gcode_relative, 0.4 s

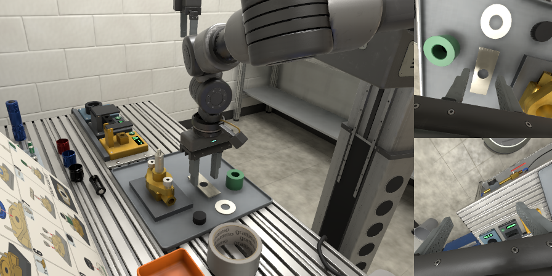R 412 -330 1129, 0 0 -100, 0 100 0, 110. L 464 83 896, 0 0 -100, 95 30 0, 45. Base. Camera 656 652 1325, -28 -83 -48, -96 29 6

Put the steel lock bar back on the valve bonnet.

T2 G91 G1 X0.0 Y-0.3 Z-12.2
